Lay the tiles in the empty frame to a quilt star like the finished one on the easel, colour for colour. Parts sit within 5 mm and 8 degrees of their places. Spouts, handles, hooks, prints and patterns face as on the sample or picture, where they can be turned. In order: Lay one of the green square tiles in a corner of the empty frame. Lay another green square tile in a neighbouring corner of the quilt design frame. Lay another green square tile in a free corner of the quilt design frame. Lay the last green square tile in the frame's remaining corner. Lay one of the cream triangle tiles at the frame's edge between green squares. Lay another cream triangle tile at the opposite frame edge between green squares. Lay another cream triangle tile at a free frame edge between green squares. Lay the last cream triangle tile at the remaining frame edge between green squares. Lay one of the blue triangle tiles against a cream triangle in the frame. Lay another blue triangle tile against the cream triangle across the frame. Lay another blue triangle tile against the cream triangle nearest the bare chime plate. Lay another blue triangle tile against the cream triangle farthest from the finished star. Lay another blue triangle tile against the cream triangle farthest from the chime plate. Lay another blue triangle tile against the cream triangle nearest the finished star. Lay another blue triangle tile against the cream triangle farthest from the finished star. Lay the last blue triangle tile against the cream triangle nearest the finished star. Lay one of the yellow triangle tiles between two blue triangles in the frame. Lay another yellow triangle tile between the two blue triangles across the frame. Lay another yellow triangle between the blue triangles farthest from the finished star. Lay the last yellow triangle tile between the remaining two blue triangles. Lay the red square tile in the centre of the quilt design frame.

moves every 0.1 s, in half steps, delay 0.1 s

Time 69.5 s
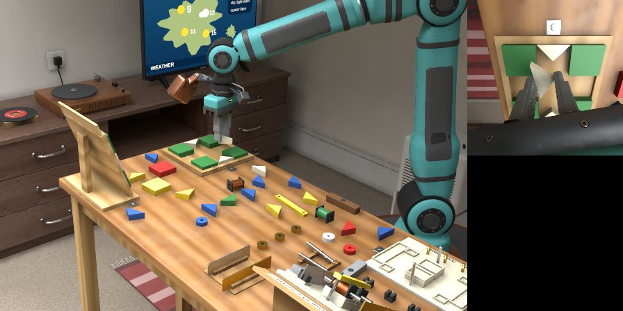C525 R498661625500600499436499424025

R513540571503528499500
R509532536503518499500
hold
hold
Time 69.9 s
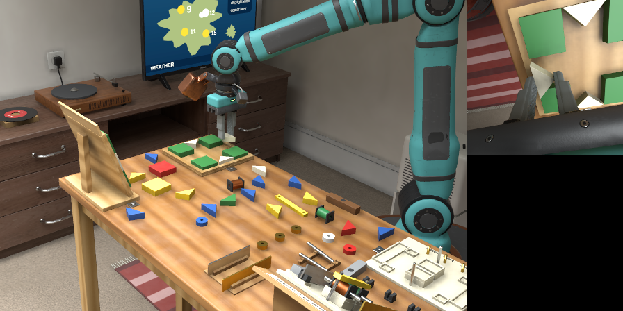C525 R500666636500600500425500434025

R502502501
hold
hold
R500504500
R501506498
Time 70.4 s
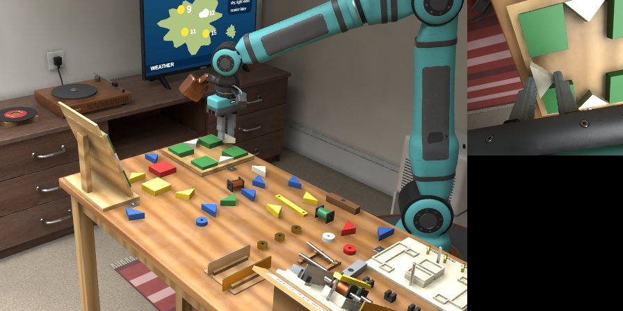C525 R500667637500600500424500435025

R501510498
R501514498
R503516499
R502516501
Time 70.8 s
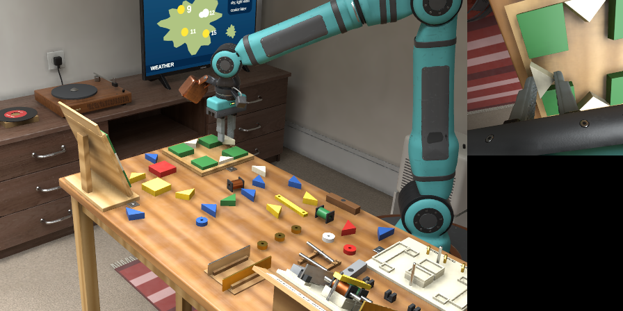C525 R500668637500600500424500435025

R503516499
R503516499
R503516499
R503514502
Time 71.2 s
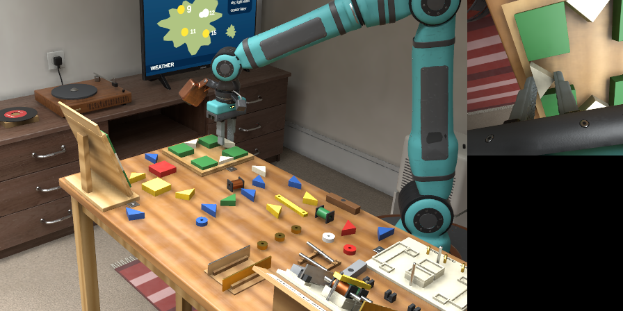C525 R500671637500600500424500435025

R503512502
R505508503
hold
hold
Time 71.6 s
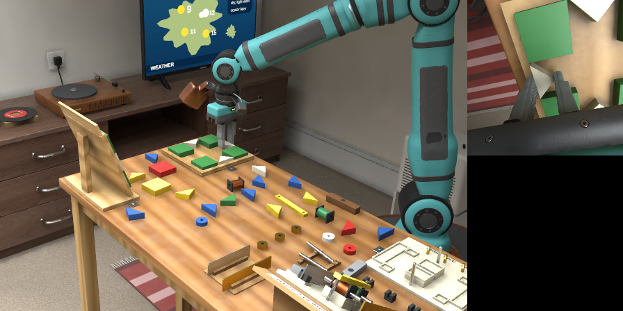C525 R500672637500600500424500435025

R503500499500500500515
hold
hold
hold
